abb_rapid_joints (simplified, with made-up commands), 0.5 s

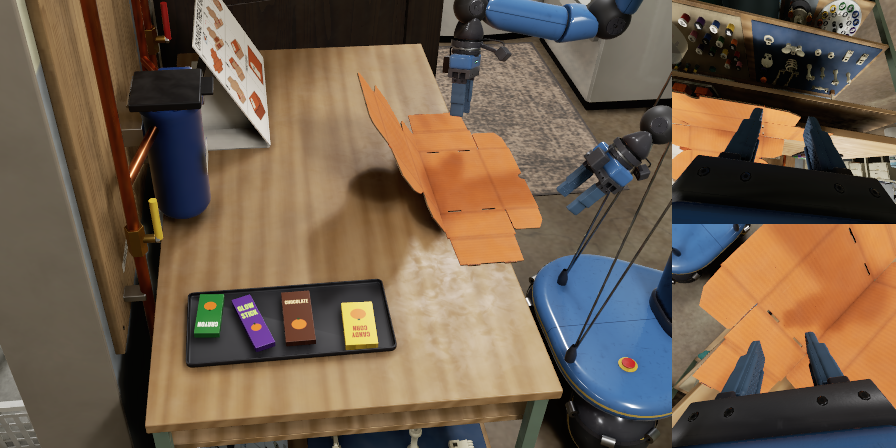R joints 1 11 92 22 -97 33, 521 -140 877, 9 37 -93, 49 79 36, 52. L joints -33 -32 115 -28 -50 45, 351 137 825, 66 1 -75, 0 100 1, 52. Torso joints 734. Base. Camera 992 1335 1822, -10 -76 -65, -99 12 1
T_ROB_R: MoveAbsJ [0.9,10.9,92.1,22.0,-97.5,33.3], v10, fine, tool0;
T_ROB_R: g_MoveTo 51.5;
T_ROB_L: MoveAbsJ [-32.6,-32.1,114.7,-28.1,-50.0,44.5], v10, fine, tool0;
T_ROB_L: g_MoveTo 51.6;
Set_torso [734.1];
Set_base [0.0,0.0,0.0];

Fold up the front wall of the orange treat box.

T_ROB_R: MoveAbsJ [-15.8,17.7,78.8,0.4,-86.4,20.1], v200, fine, tool0;
T_ROB_L: MoveAbsJ [-52.0,-22.0,93.3,-53.6,-49.2,80.8], v300, fine, tool0;
Set_base [0.1,0.0,0.0];
